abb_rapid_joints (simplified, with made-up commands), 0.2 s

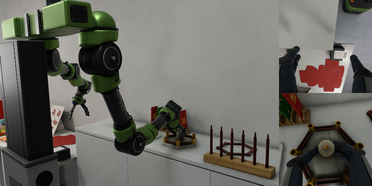R joints -6 16 93 37 -73 82, 695 -105 54, 62 -2 -79, -1 -100 2, 30, tips 0 -22 145, 12 25 147, -12 25 147. L joints 42 73 3 154 106 138, 529 684 85, 0 0 -100, -100 0 0, 126, tips 0 75 145, 12 -74 147, -12 -74 147. Torso joints 761. Base. Camera -490 -996 509, 70 70 -14, 71 -71 -3
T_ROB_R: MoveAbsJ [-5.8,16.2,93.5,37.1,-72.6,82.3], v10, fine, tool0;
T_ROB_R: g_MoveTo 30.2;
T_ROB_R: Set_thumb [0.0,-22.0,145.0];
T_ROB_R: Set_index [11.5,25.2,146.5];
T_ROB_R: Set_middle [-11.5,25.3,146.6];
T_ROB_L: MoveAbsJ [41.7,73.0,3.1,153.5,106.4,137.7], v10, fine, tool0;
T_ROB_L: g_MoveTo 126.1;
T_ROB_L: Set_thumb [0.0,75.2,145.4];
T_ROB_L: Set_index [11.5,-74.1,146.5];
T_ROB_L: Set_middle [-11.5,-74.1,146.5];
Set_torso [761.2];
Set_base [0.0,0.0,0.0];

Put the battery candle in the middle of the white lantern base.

T_ROB_R: MoveAbsJ [-5.8,16.2,93.2,37.1,-72.5,82.2], v10, fine, tool0;
T_ROB_R: g_MoveTo 16.8;
T_ROB_R: Set_thumb [0.0,-22.0,146.0];
T_ROB_R: Set_index [11.5,24.2,146.5];
T_ROB_R: Set_middle [-11.5,24.3,146.6];
T_ROB_L: MoveAbsJ [41.7,72.8,3.6,153.5,106.6,137.6], v10, fine, tool0;
